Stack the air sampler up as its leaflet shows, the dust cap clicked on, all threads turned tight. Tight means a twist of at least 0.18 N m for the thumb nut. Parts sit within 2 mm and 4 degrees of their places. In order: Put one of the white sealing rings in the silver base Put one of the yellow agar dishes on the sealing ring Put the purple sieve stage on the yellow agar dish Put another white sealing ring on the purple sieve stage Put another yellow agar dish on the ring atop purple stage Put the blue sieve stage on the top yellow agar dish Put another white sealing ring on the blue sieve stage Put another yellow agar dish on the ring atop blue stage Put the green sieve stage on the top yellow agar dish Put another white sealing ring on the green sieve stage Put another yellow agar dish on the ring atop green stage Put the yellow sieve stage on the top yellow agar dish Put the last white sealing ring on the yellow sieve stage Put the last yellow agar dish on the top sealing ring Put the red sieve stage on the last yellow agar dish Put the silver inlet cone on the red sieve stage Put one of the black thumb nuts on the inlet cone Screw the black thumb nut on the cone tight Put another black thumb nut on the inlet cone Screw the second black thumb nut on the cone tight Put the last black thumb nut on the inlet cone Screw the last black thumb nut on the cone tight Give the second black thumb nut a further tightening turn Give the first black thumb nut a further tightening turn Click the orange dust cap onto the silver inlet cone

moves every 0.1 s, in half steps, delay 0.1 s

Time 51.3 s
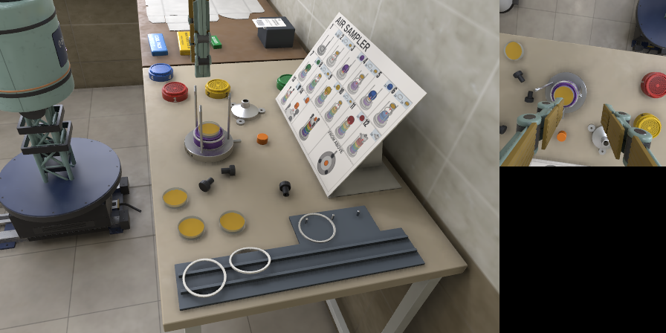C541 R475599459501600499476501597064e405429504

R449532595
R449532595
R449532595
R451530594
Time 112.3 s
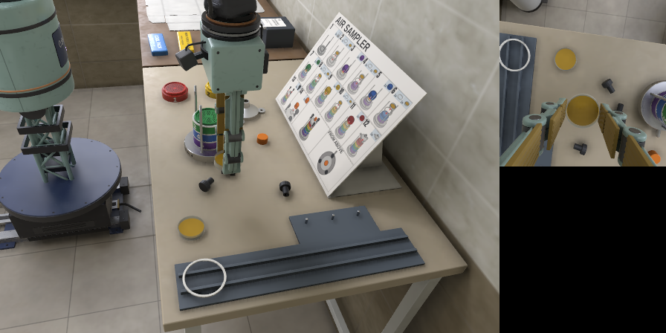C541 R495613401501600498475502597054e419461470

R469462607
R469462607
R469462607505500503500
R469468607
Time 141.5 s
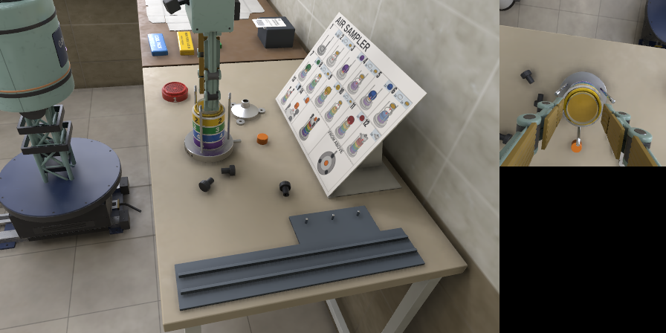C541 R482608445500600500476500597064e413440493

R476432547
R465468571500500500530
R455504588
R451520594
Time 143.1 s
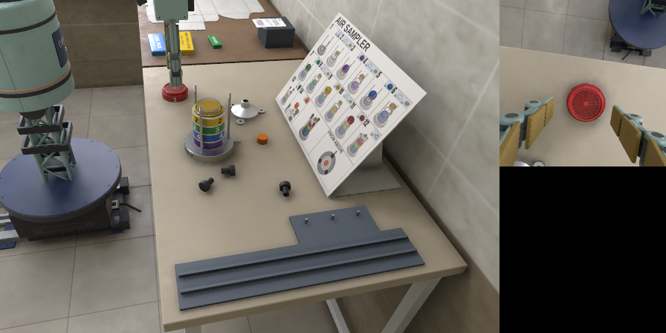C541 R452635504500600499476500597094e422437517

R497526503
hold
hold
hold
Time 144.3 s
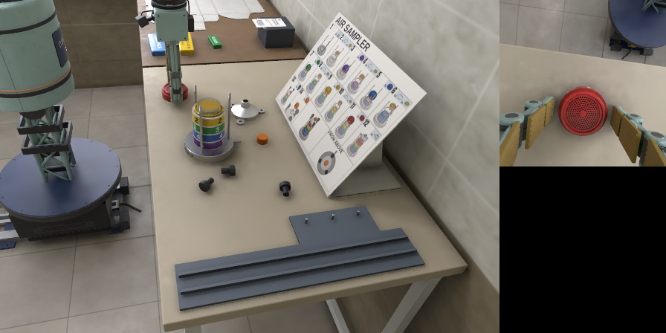C541 R452645505500600500476500597094e430445513

hold
hold
hold
R500500500500500500477
hold
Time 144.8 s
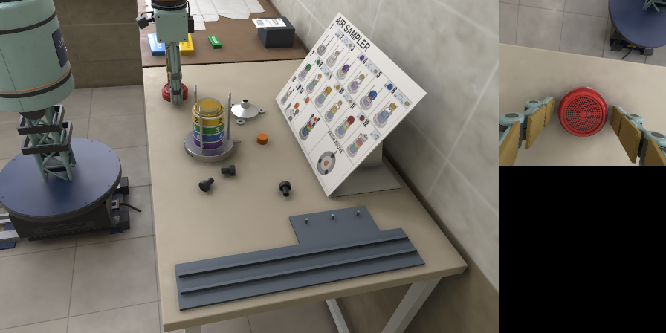C541 R452646505500600500476500597094e430446513

hold
hold
hold
hold
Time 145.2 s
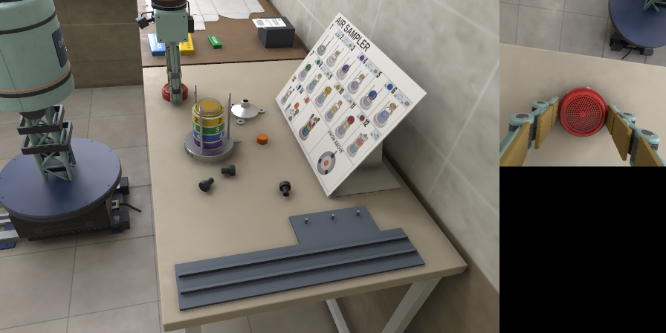C541 R452646505500600500475500597077e430446513

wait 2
R500480500
R501458498
R504426493
R509408483
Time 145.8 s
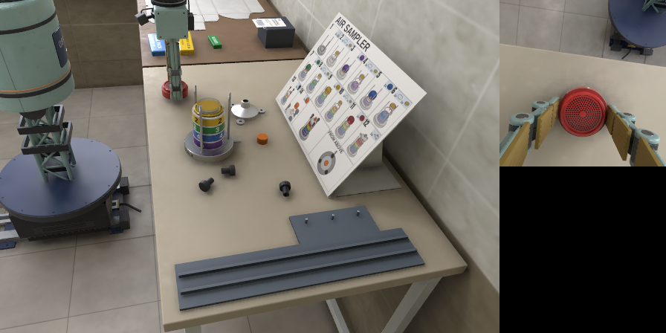C541 R452642504500600500476500597077e427442514

R516402468
R526408453
R533422436
R538432426
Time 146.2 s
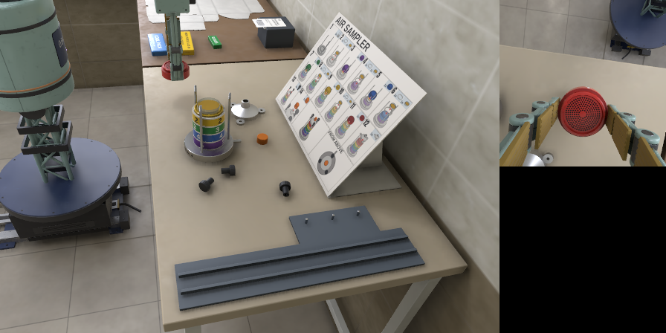C541 R455623499500600501475499597077e413430516

R542440418
R544444416
R543446414
R544448416
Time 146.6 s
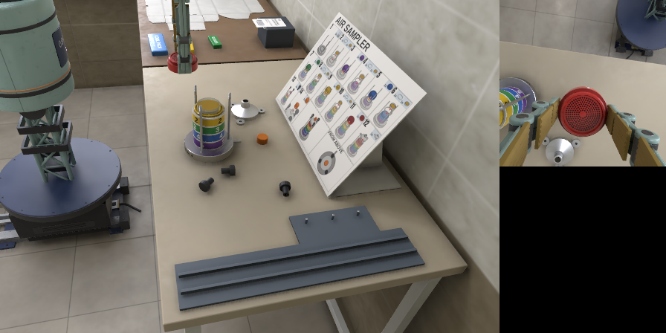C541 R464609481499600502475498597077e405427510

R544448416
R544448416
R543454414
R545466412
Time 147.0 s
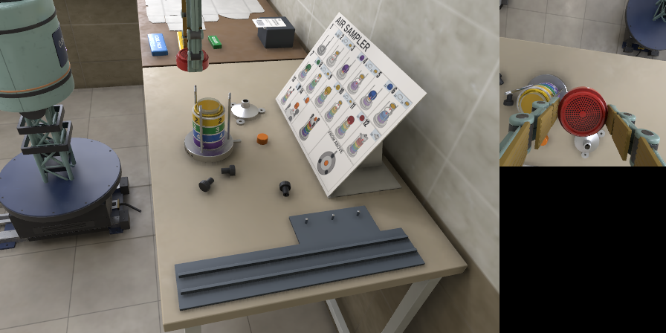C541 R472599465499600502476498597077e404428506

R544502416
R540540425
R527576450
R513590473
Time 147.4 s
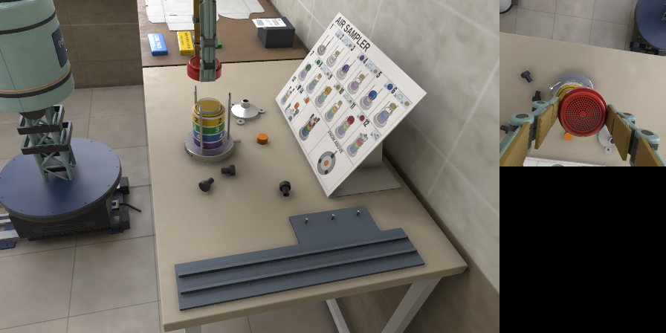C541 R481598448499600502475498597077e409435496

R503578491
R500554500
R499526502
hold
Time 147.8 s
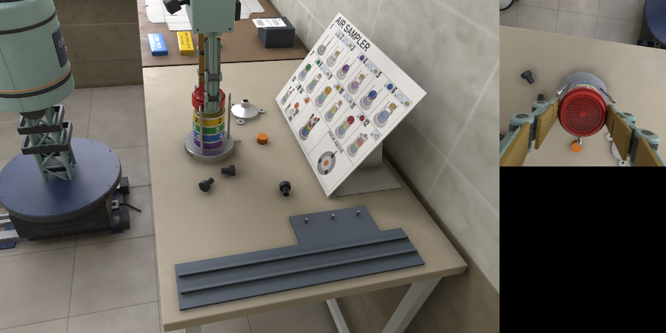C541 R482613444499600501475499597077e416443491

R501500502
hold
hold
hold
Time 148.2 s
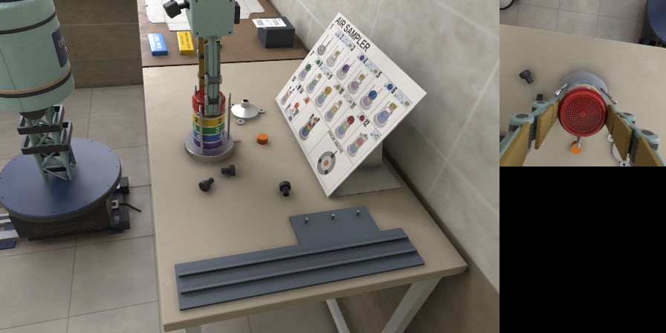C541 R482614445500600500475500597077e416444491

R500502500
R500506500
R500510500
R500510500
R500510500
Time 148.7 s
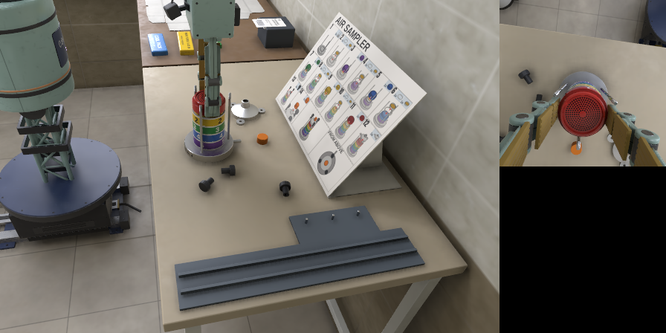C541 R482616445500600500476500597077e417445490

R498508501
hold
hold
R500504500500500500511
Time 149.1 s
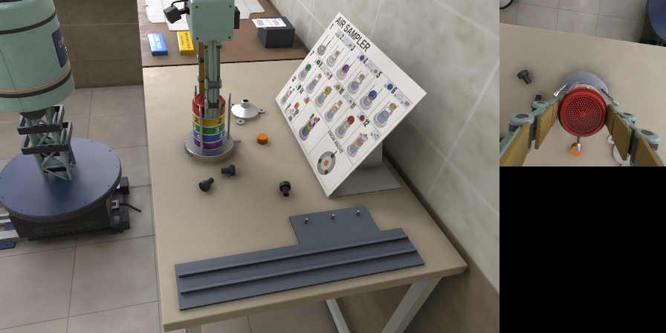C541 R482617445500600500476500597077e417445490

hold
hold
hold
hold
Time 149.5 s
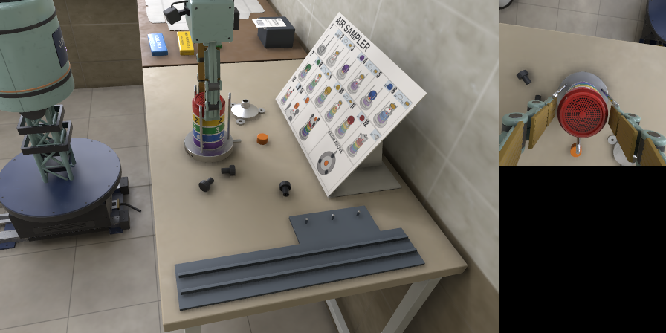C541 R482617445500600500476500597088e417445490

hold
R500478500
R501456502
R506428513
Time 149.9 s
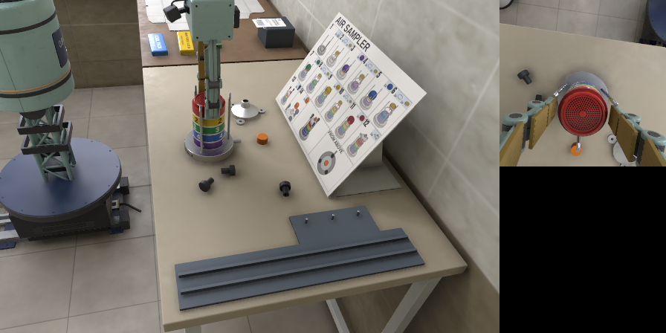C541 R482615445500600500476500597088e417445490

R517424528
R531444553500498500500
R542478577501498502460
R550508591501498502460
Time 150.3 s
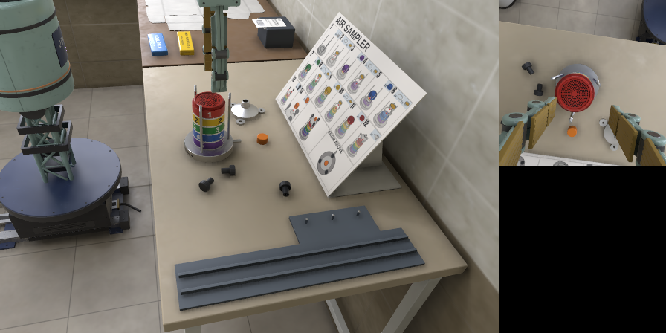C541 R488602455500600500475500597088e414437500

R551522595501496502460
R550534591500496500460
R549546588502496499470
R542560579
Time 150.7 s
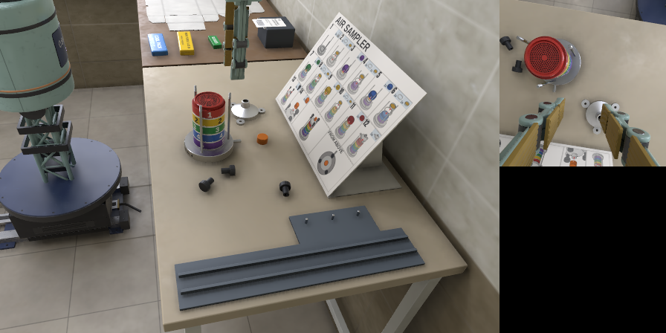C541 R498608474499600499473501596047e423440510

R537572568
R528588550
R519594534
R507578517
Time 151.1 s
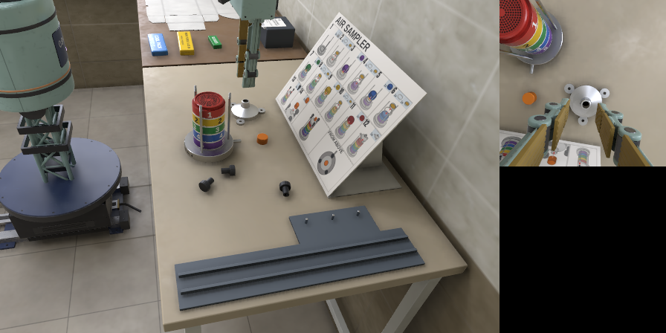C541 R504623484498600499472500596045e432447513

R502554508
R500526500
R499510498501498498500
R499500498
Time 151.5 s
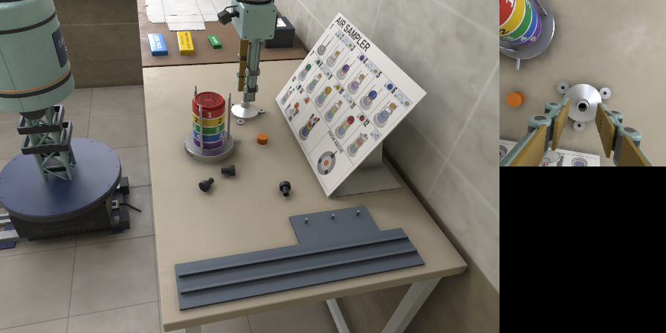C541 R505632486499600500472500596045e438454512

hold
R500504500
R500514500
R502526499
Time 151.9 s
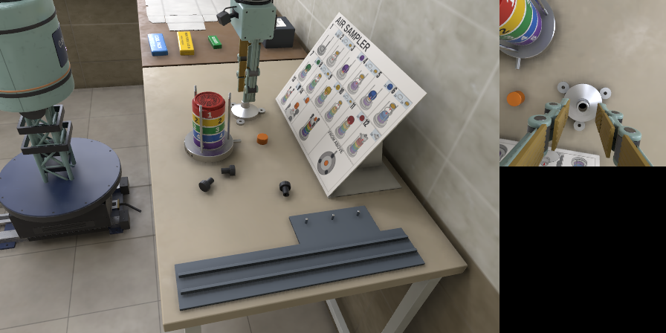C541 R505633486500600500471500596045e438455511

R502530499
R500524500
R500516500
R500512500
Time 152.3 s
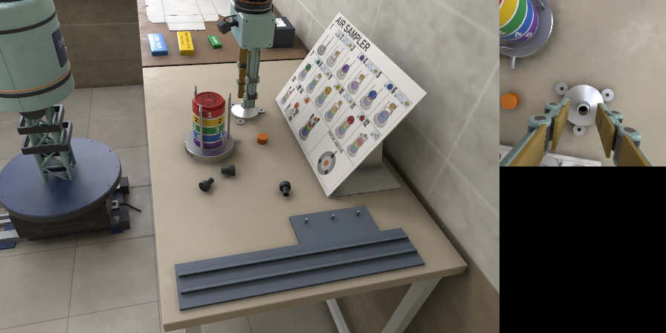C541 R505638486500600500471500596045e441458510

R500508500
R500506500
hold
hold
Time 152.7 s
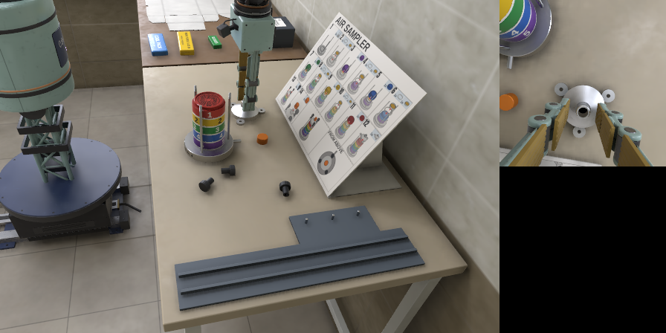C541 R505640486500600500471500596045e441459510

R500500500500500500465
hold
hold
hold
hold
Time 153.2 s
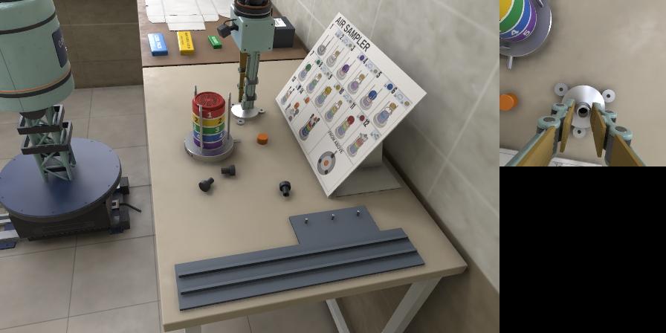C541 R505640486500600500471500596022e441459510

hold
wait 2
R500476500
R500450500
R496416495
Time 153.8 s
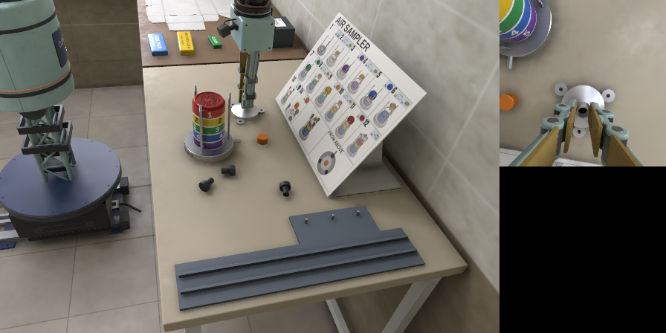C541 R505639486500600500471500596021e441458510

R495398489
R487388477
R481388464
R472402448501502502500
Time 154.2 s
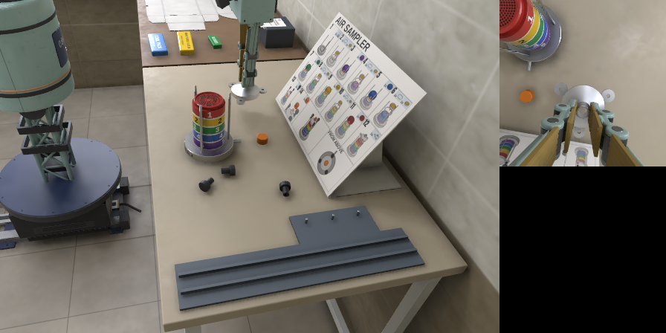C541 R503616483501600500471500596021e427443512

R464410436
R458424423501504502500
R453436414
R451450406499504502500
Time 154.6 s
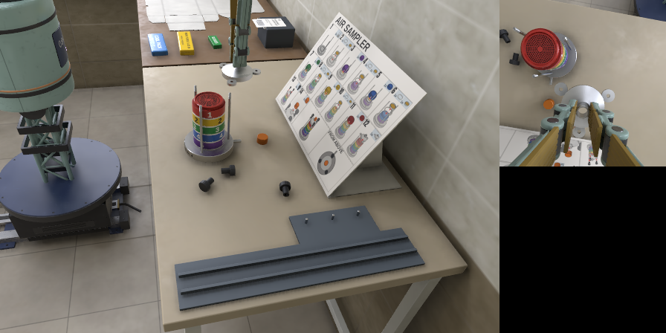C541 R497600471501600501473499596021e418436509

R448462403
R451484406
R455510418496502501500
R471534446
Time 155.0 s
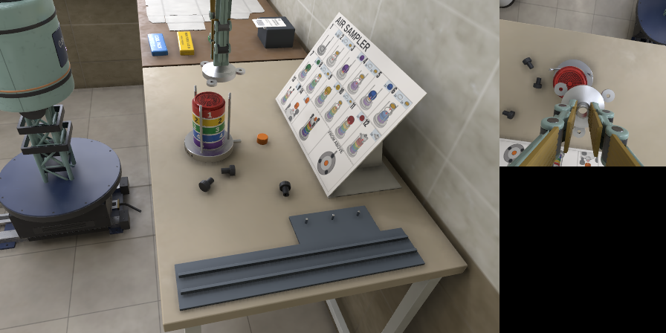C541 R486592452500600501474499597021e409433500

R486540475
R496530495
hold
hold
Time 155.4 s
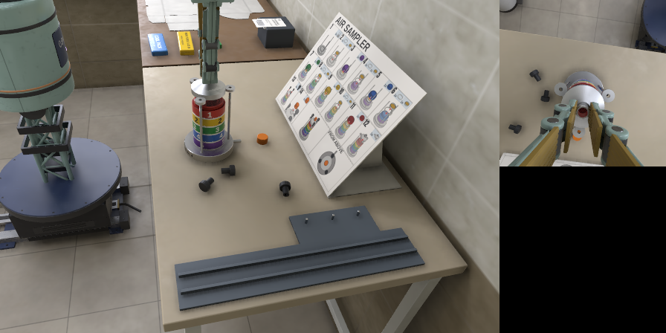C541 R482599445500600500475500597021e410436495

hold
hold
R500504500
R500508500
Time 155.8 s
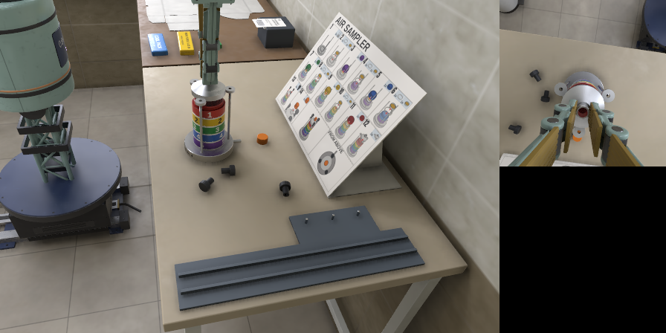C541 R482599445500600500475500597021e410436495

R500512500
R500512500
R502510499
R502510499
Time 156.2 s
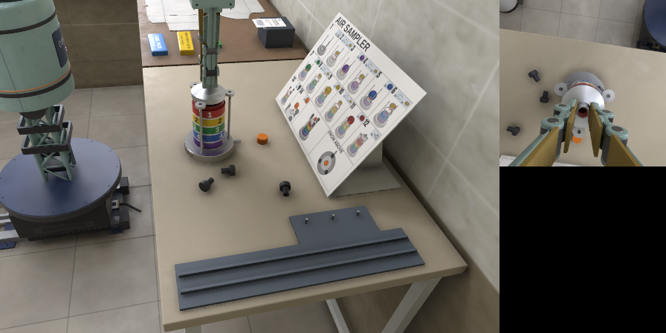C541 R482602445500600500475500597021e411437495

R500510500
R500512500
R500512500
R500512500
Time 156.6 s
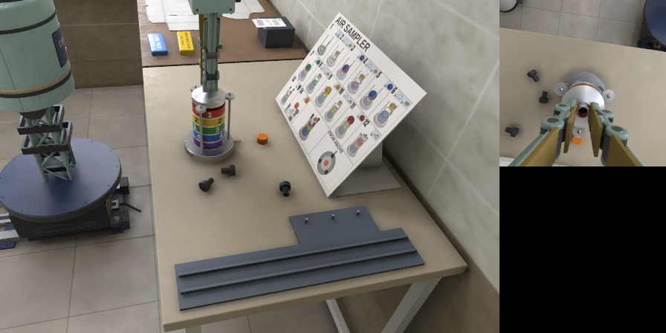C541 R483604445500600500475500597021e412438494

R500512500
R500508500
hold
hold
R500500500
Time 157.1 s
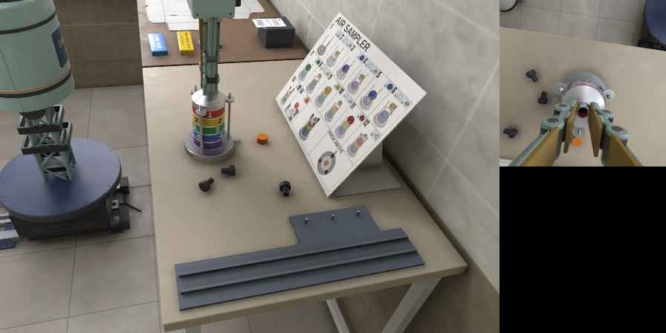C541 R483606445500600500475500597021e413439493

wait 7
R500500500500500500519
hold
hold
hold
hold
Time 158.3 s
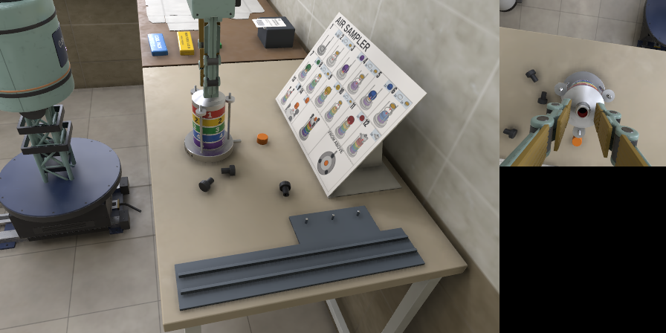C541 R483606445500600500475500597040e413439493

hold
R500480500
R501460496500498500500
R499444477500488500500
R501450454501476498500
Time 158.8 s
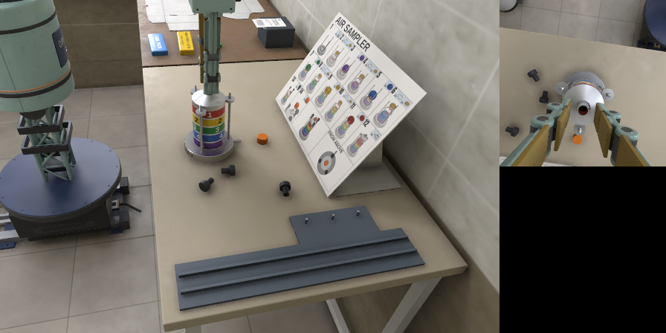C541 R483600444500600500474500597040e410437494

R499480427503462497500
R498516411503454497503
R499548400501448498503
R500558402501448498500
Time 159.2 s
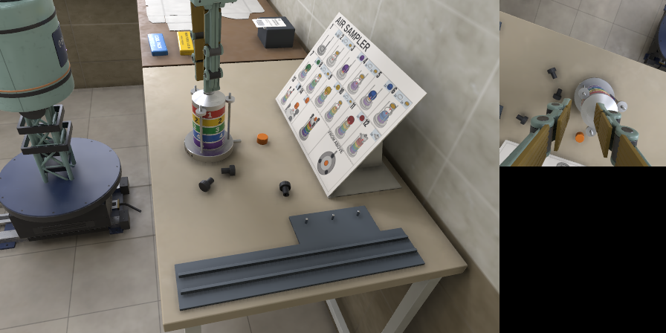C541 R483597432501600501452500588040e408439488

R498566411501454496500
R499582421501460496500
R500594435499468496500
R500602450497474497500
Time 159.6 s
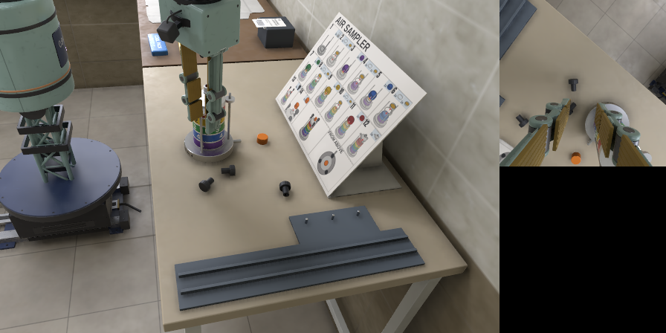C541 R482610413502600505426498567043e412453472

R500608466497482497500
R500604479497488497500
R501584489
R499558496
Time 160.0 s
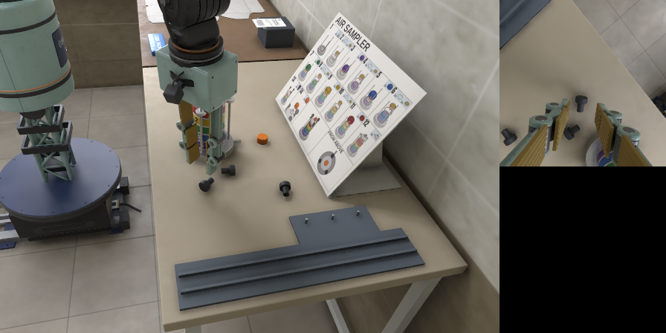C541 R483631405502600506417498556043e418468462

R498530501
R498512501498500499500
hold
R500498500
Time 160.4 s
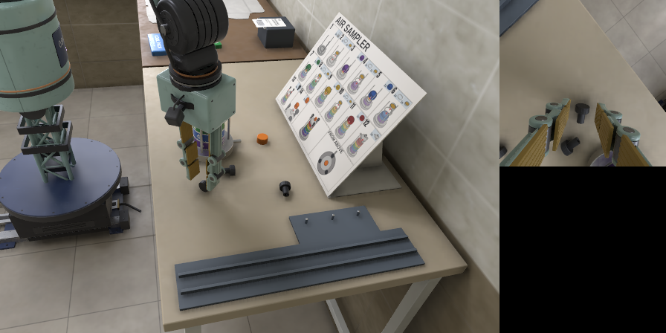C541 R482639405503600505417499555043e420472460

R500504500
R500514500
R500526500
R502532501
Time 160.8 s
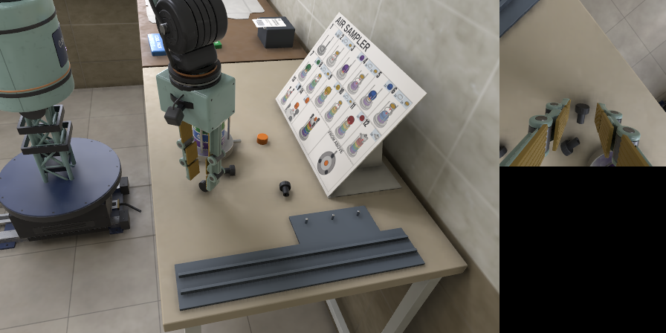C541 R482640405503600505417500555043e420473459

R501526502
R500518500
R500512500
R500508500
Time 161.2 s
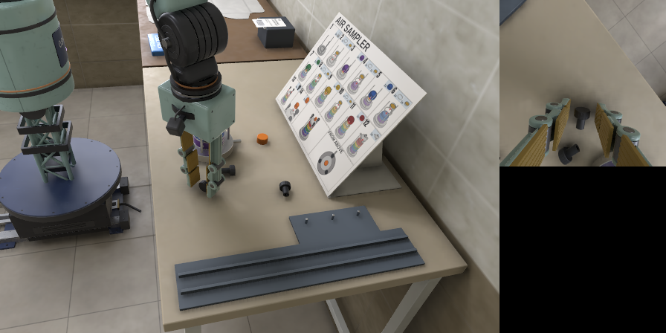C541 R482645405503600505417500555043e422476458

R500506500
hold
hold
R500498500500500500471
